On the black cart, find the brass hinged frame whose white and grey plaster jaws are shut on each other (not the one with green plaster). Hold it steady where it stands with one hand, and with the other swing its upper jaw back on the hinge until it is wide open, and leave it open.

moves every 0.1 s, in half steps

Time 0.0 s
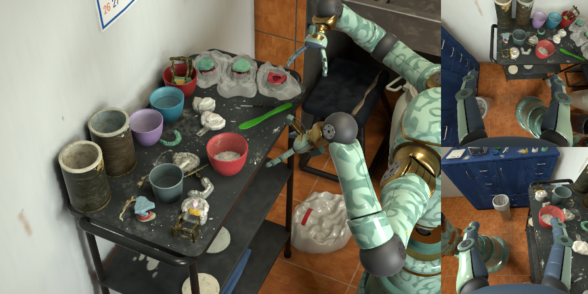C545 R542795609462551423410501545083t500451596i500549597e601817656 L520776519438568539553499585083t500550596i500451597e566789459

R502498500t500501500i500499500 L504498500t500499500i500501500
R496500492500502500500t500504501i500497501 L498502502496504504500t500490500i500512500
R483502481500506502500t500514503i500479504 L488508505490508509500t500488500i500512500
R468504468498512502500t500503500i500496500 L476516507485512515500t500489500i500511500
R456506459498516502500t500511502i500482502 L469522510481518521500t500492499i500510499
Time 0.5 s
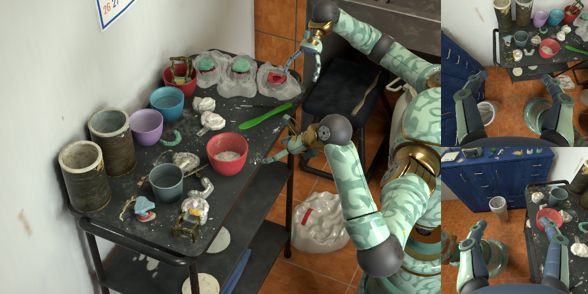C545 R536796604457550425413501550068t500459598i500538599e598817654 L516779520435566538558511580063t500537597i500463597e564790459

R449508453498516502500t500525499i500463494 L465524510479520523500t500494500i500511500
R447508451500518502500t500504500i500495500 L463526512479520521500t500495500i500511500
R449508451500518502500t500488497i500518497 L465526512477520521500t500495500i500512500
R449510451498518502500 L465526512477520523500t500494500i500512500
R449510451498518502500 L465526512479520523500t500493500i500511500
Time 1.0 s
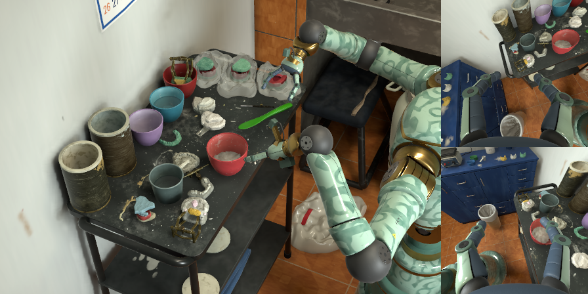C545 R521799591444549433423500564071t500458597i500540598e588816648 L505786524429560538567539563037t500528596i500480597e560795460

R449510451498516502500 L465526512479520523500t500492500i500505500
R449510451498516502500 L465526512477520523500t500490500i500504500
R449512453498518502500 L467528512477520523500t500495499i500508498
R449512453498518502500 L467528512477520523500t500483494i500526487
R449514453498518502500 L467528514479520521500t500495499i500506498
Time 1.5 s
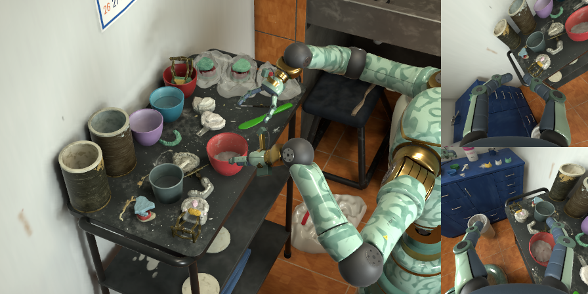C545 R506802577434546441434500575078t500456596i500544597e577815638 L494794527425552540566564539003t500512594i500498592e557799461

R449514453500518502500 L467528512479520521500t500485495i500515492
R449514455500516502500 L469528512477520523500t500504503i500486506
R447516455498516502500 L469528514477520523500
R449520455498518502500e471492448 L469530514477520523500
R454520459498518502500 L473530512479520523500
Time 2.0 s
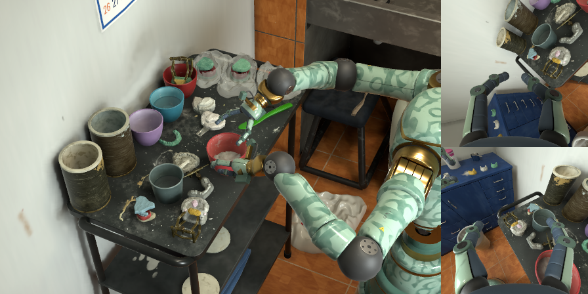C545 R491807565424545453447499585078t500456596i500544597e568814624 L485802531423545545555583512016t500514596i500488597e556796462

R460518464498518502500 L477526511479520523500
R468516472498516500500 L482520509481518519500
R477512479500512500500 L488516507483514515500
R487508487500508502500 L494510504489510511500
hold
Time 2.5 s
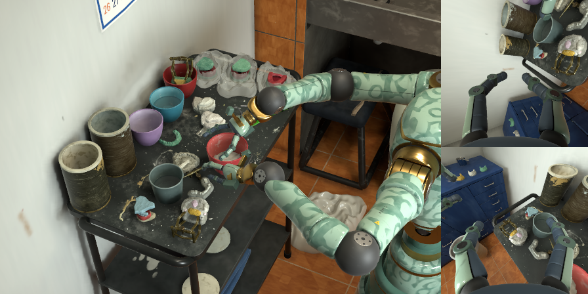C545 R483811559419544461457500590078t500456596i500544597e564814614 L480807533423541549543590493017t500514596i500486597e555793464

R502498502
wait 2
R504498500
hold
R506496500 L508496500
R508496502
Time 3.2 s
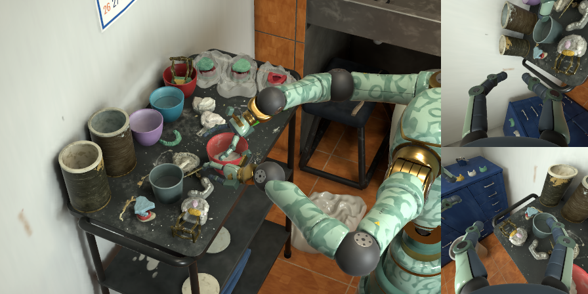C545 R483811559419544461457500590078t500456596i500544597e564814613 L480807533423541549543590493017t500515596i500486597e555793464

L506496500
hold
hold
hold
R504504500e498514492 L504504500
R502516500e497536486 L504514500e498514502
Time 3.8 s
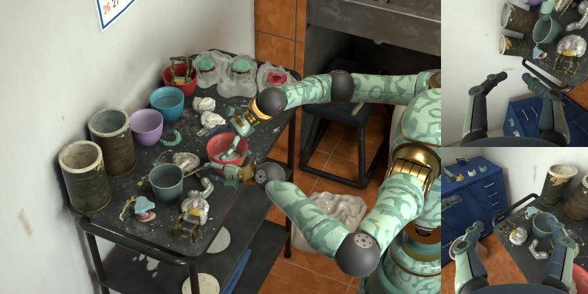C545 R483812559419544461457500590078t500456596i500544597e564815613 L481808533423541549543590493017t500515596i500486597e555794464

R502528500e495554482 L504526500e498524502
R502538502e495564482 L504538500e498536502
R504546502e495570484 L504546500e496546500
R504548502e495570484 L504550500e496550500
R504546502500500498500e495564486 L504546500e494552500
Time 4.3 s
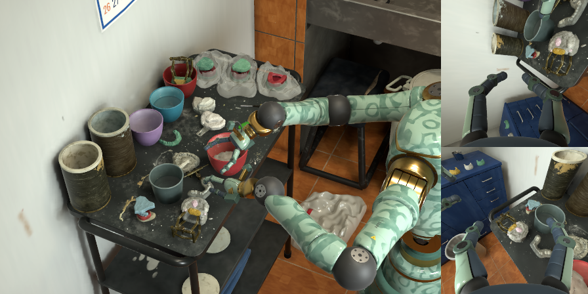C545 R483824559419544461457500590078t500456596i500544597e563832610 L480820533423541549543590493017t500515596i500486597e554805463

R504542500e495558488 L504542500e494552500
R502540500e495556490 L504540500e496550500
R502540502e494556492 L504540500e496548500
R504540502e494556492 L504540500e498546500
R504544500e495560490 L506544500e498542500
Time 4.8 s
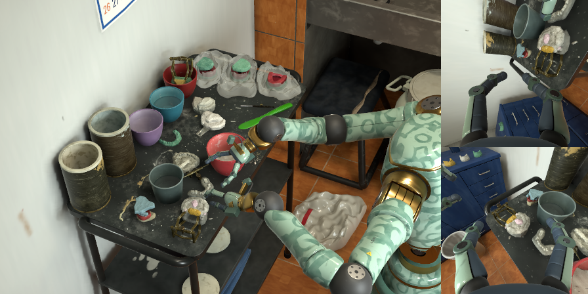C545 R483836559419545461457500590078t500456596i500544597e562848608 L480832533423541549543590493017t500515596i500486597e554819463

R504544500e495558488 L506544500e500538500
R502536500e495552490 L504536500e500534502
R502536502e493552490 L504538500e500532502
R504540502e495556490 L504540500e500532502
R504542500e495558488 L504542500e500534502
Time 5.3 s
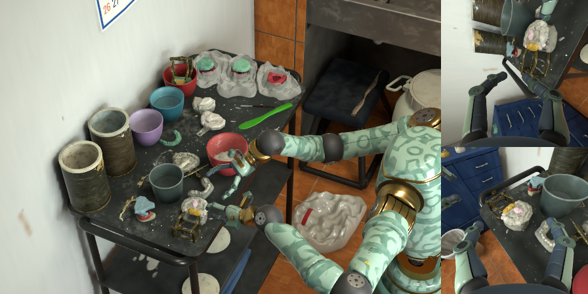C545 R483847559419545461457500590078t500456596i500544597e560864605 L480843533423541549543590493017t500515596i500486597e554827464

R504540500e495558484 L504542500e500534502
R504538500e495558484 L506538500e500532502
R504530500500500502500e493552482 L506530500e502528504
R504518502e493540482 L506520500e502522504
R504506500e497522482
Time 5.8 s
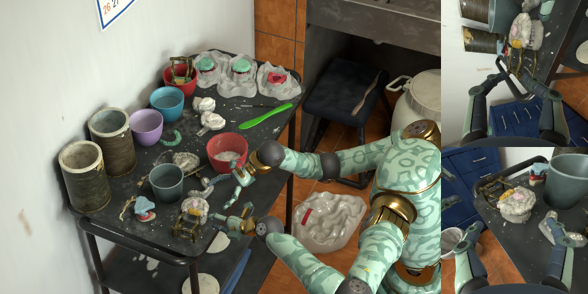C545 R483856559419544461457500590078t500456596i500544597e559878601 L481852533423541549543590493017t500515596i500486597e556834464

Re501508486
hold
hold
hold
E500523
hold
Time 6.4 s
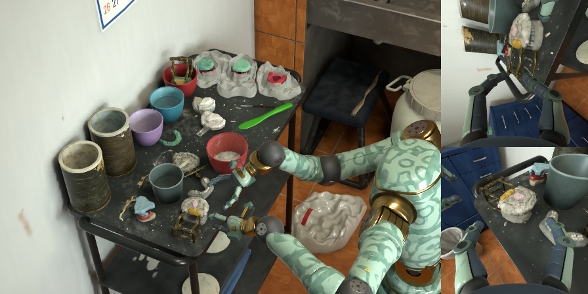C545 R483856559419544461457500590078t500456596i500544597e559879599 L481852533423541549543590493017t500515596i500486597e556834464

hold
hold
hold
hold
R486518495500498500500e499494510 L496508504500498502500
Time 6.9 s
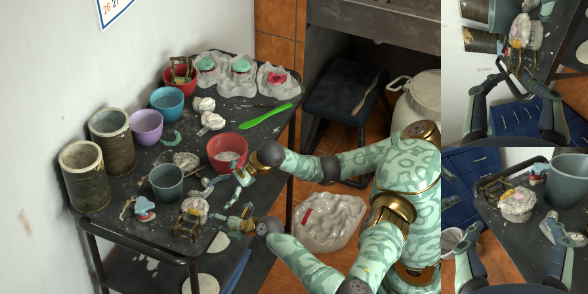C545 R483856559419544461457500590078t500456596i500544597e559879599 L481852533423541549543590493017t500515596i500486597e556834464

R467536490500496500500e495484516 L489520511
R457538486e491474515 L483524517500498500500
R459532482498496500500e488468505 L481522517500498500500e455590511
R465524482e490468497 L481520513e453624521
R471516484t500505500i500495500e491468490 L481516511500496502500
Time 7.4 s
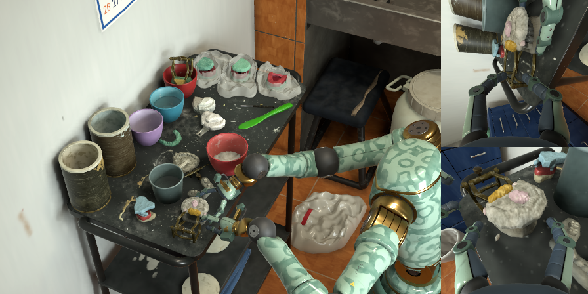C545 R473865555421544458454501589078t500456596i500544597e557873601 L475858536422540548543590494017t500515596i500486597e546853466

R479510489t500512500i500489500e493472490 L483514513
R490506495t500510500i500491500e495482490 L483510515
R498502498t500503501i500494501e498492494 L483508513
Rt500506501i500490501 L485508511500500500500
R502500500i500489501 L488506509
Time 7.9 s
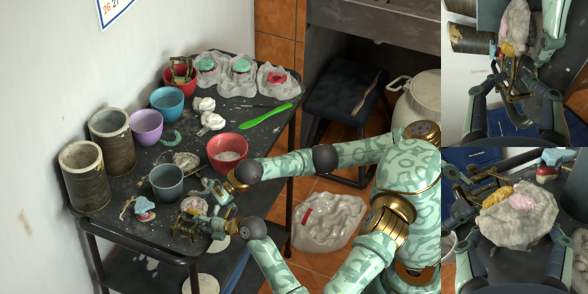C545 R469866553420544458454500589062t500463597i500536597e556869600 L470861540421540547543590495017t500515596i500486597e540867473

Rt500509500i500488500 L492504508
Rt500510500i500487500
hold
hold
L500496502
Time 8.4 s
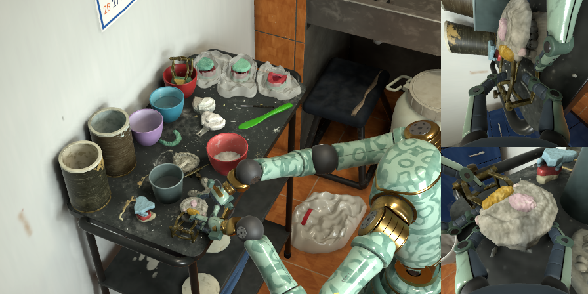C545 R469866553420544458454500589060t500464597i500535597e556869600 L468862541421540547543590495017t500515596i500486597e539869475

L498496502t500495500i500505500
L500496502500502498500
Lt500495500i500505500
L502498500500500500500t500495500i500505500
Lt500495500i500505500
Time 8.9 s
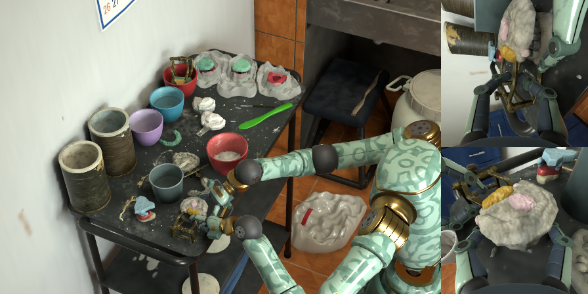C545 R469866553420544458454500589060t500464597i500535597e556869600 L468861541422541547543590494005t500508597i500492597e538869476

Lt500495500i500506500
Lt500495500i500506500
L502496500506496496500t500496498i500506497
L502492500514492491500t500491496i500513493
L502488500521490489500i500512494
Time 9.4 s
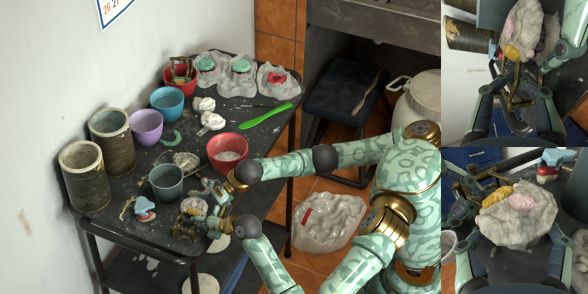C545 R469866553420544458454500589060t500464597i500535597e556869600 L468861541422541547547588502000t500504597i500497596e538869476

L502486500527486484500t500494498i500507497
L504484498529484482500
L504484496529486484500
L502486494529486484500t500494497
L500486494529484482500i500506497
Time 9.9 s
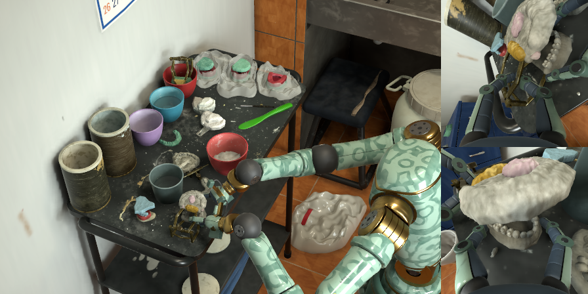C545 R469866553420544458454500589060t500464597i500535597e556869600 L467858540422541547558575532000t500505597i500497597e537871478

L500486494527484482500
L502488494527486484500
L502488492529486484500
L499490490529486482500e495514512
L499490490529484482500
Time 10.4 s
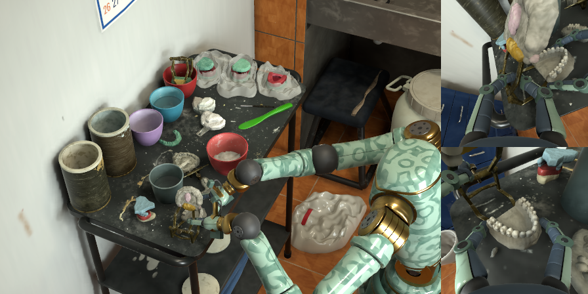C545 R469867553420544458454500589060t500463597i500535597e556869600 L467855538422541547562553558000t500505597i500497597e536873480

L499492490529484482500
L499492490529486484500
L499494490527486484500
L497494488527486482500i500505497
L497496488529486482500
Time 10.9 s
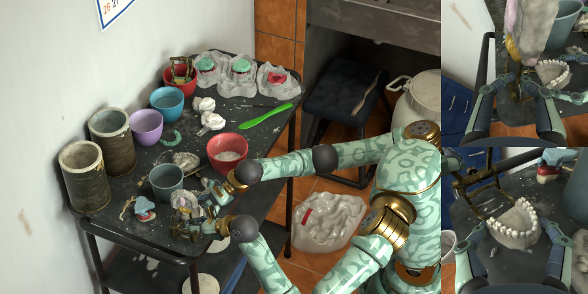C545 R469867553420544458454500589060t500463597i500535597e556869600 L465854535422541547559525577000t500505597i500497596e535876481

L499496488529484482500
L499498490529484482500
L497498490529486484500
L497500490527486484500e499516512
L499502490525486485500e497516514
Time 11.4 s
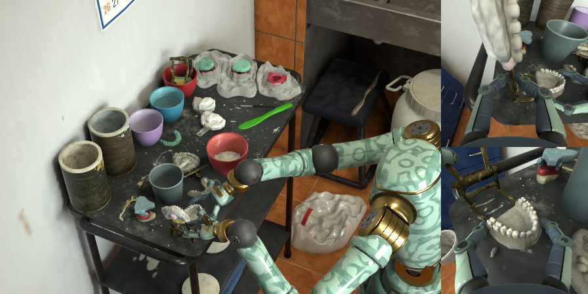C545 R469867553420544458454500589060t500463597i500535597e556869600 L464854532422541547549494587000t500504597i500496596e535879483

L499502490523486485500t500496497
L502500494521490489500
L502498496516492491500t500497498i500506497
L502500498508496496500t500501499i500502498
Lt500508500i500494500
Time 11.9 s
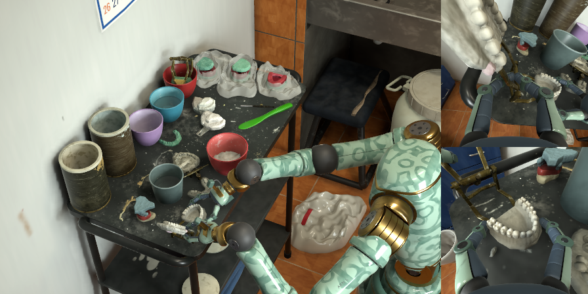C545 R469867553420544458453500589060t500463597i500535597e556869600 L464855530422541547541477588000t500505596i500496596e535881485

L504498500500500500500t500512501i500488501
Lt500510501i500488501
Li500493500
Li500497500
hold
Lt500499500
Li500501500
hold
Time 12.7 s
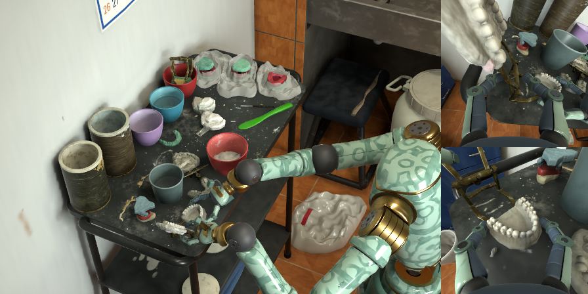C545 R469867553420544458454500589060t500463597i500535597e556869600 L464855530422541547541477588019t500515596i500485597e535881485

hold
hold
hold
L502498502
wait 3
Rt500505500i500494500
Rt500499500i500500501
Rt500498500i500502500
Rt500496500i500504500
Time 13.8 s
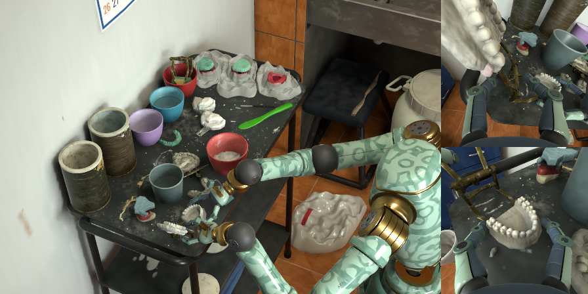C545 R469867553420544458454500589066t500461597i500537598e556869600 L464855530422541547541477588018t500515596i500486597e535881485

hold
Rt500497500
Rt500499500i500502500
hold
R510492503t500497500i500505500 L508494498
R521486511500500502500i500504499e502498526 L520488493
R535478518e504500542 L531482484t500512500i500488500
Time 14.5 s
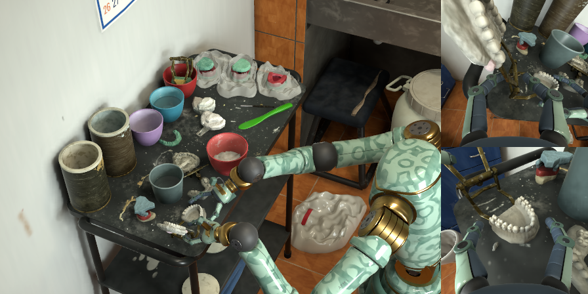C545 R472865554420543458454500589077t500455597i500543597e556869603 L466853529422541547541477588019t500515596i500485597e536880484

R545472523e507506544 L541476478t500516500i500484500
R552462525e506504542 L549468473i500485500
R552452527 L552462471i500492500
R548446525 L549456473
R539446520 L541456478
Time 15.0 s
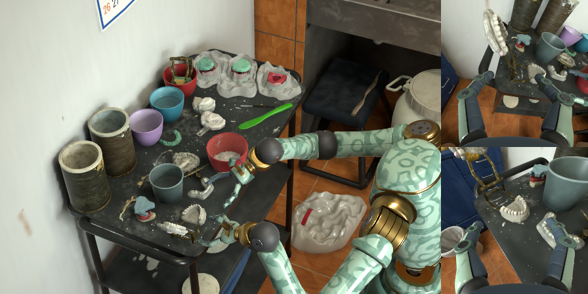C545 R484854561420543458454500589078t500455597i500544597e558869614 L478844522422541547541477588050t500531596i500470597e540878478

R527458512 L529466486
L516482493
R504494502
hold
hold
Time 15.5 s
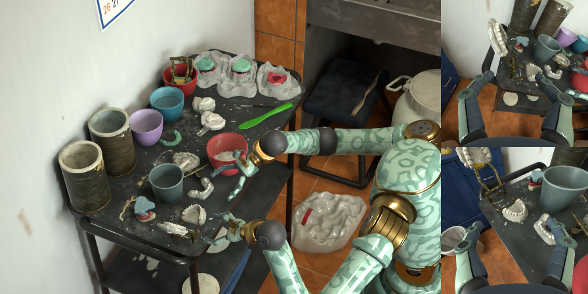C545 R486850562420543458454500589078t500455597i500544597e558867616 L480841520422541547541477588050t500531596i500470597e540875476

hold
hold
hold
hold
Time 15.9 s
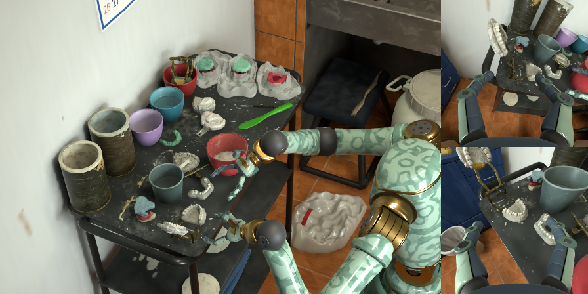C545 R486850562420543458454500589078t500455597i500544597e558867616 L480841520422541547541477588050t500531596i500470597e540875476

hold
hold
R504498502
hold
hold
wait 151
done
